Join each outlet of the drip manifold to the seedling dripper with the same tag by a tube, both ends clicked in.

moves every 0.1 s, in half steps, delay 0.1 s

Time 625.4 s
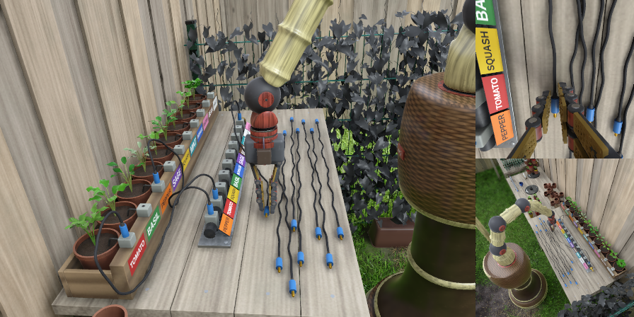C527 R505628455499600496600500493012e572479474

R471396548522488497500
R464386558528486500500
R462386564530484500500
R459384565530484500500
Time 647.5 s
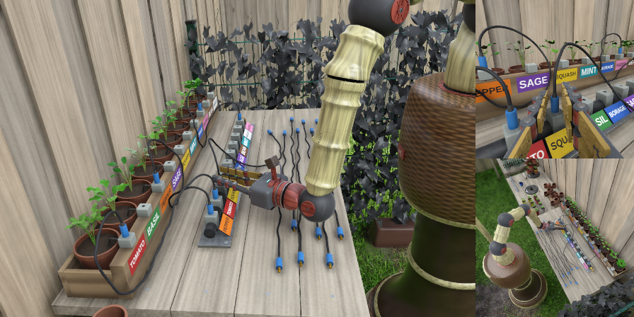C527 R478622472422504562562498578022e565520447

R521482487
R534470478
R544458475496506498500
R549450483492518493500
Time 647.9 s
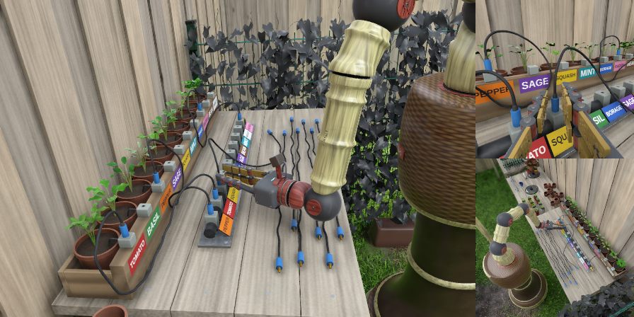C527 R483618469422505562562498578022e569514443

R544450503485532485500
R536456531475548478500
R526464554466562476500
R522470566456572475500
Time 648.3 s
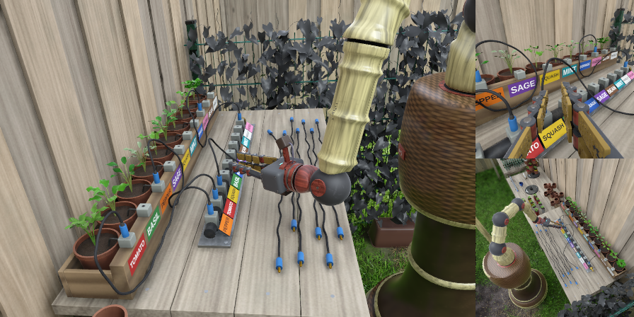C527 R492609471442522578580499560022e571498444

R521472570449576479500
R521472570447578486500
R521472570446578494500
R519470569446576500500
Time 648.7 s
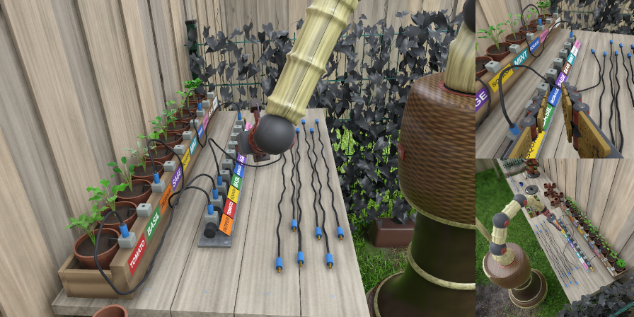C527 R496604485491556582599500511022e565484459

R517470569445576506500
R519470571447578514500
R519476577453578519500
R520484586462580524500
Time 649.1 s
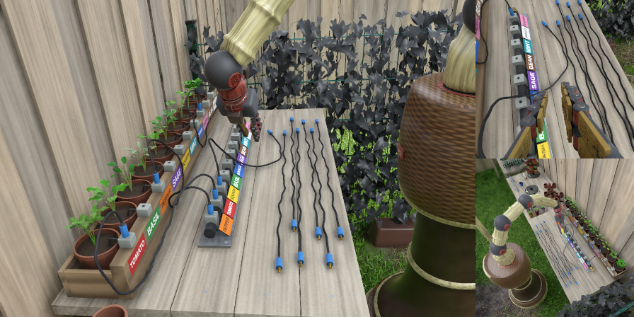C527 R500599499523583550590501457022e564472482

R521496598470584524500
R523508610478586523500
R524518618487586519500
R528522622493586518500
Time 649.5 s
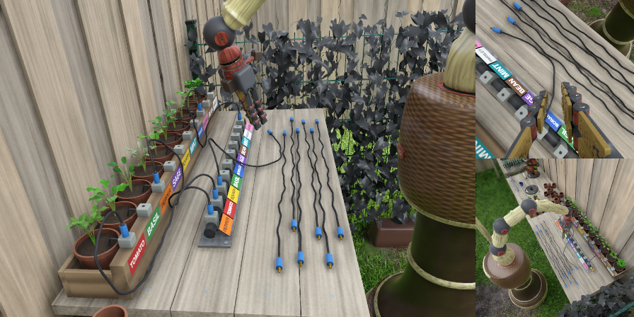C527 R504600520528595516549500413022e567469504

R528522626497586518500
R528524626499588520500
R528526624503588520500
R526526622507586519500
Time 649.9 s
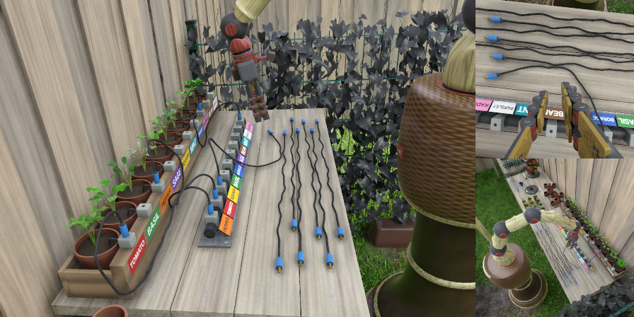C527 R509605547519598497487500401022e573469524

R524530614509586519500
R523538604511586517500
R520546592515586515500
R517552581517582511500
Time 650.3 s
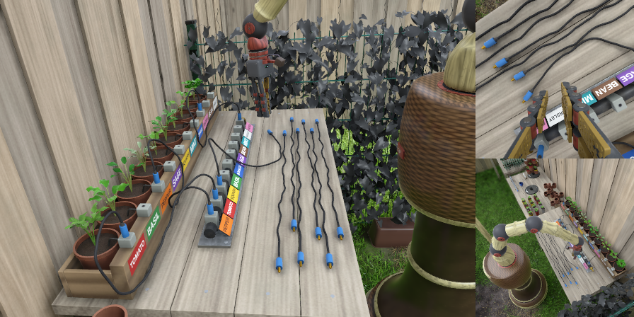C527 R514613571504600496431500428022e578472536

R514550565515572509500
R511542549514556507500
R508532529510538503500
R503520512506518500500
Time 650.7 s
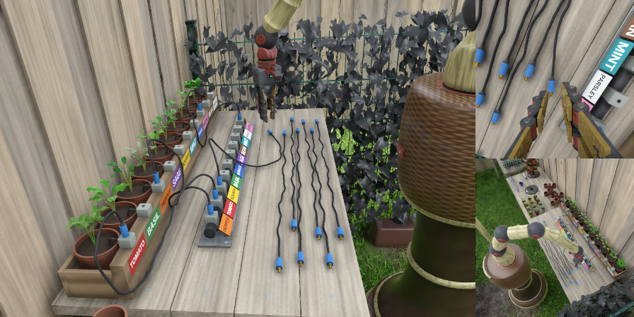C527 R517624584498600504405500469022e577478542

R500508502504506500500
hold
hold
R502496498
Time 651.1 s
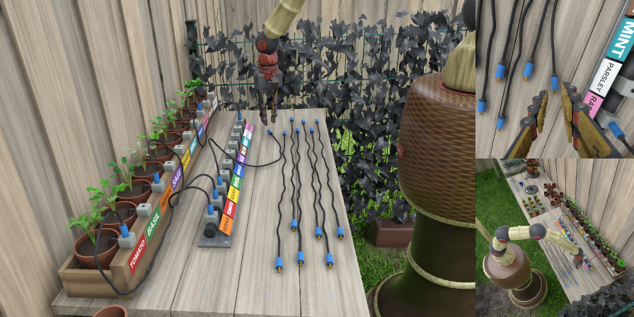C527 R517626585499600506403500474022e577479542

hold
hold
Re504514494
R500496494
hold
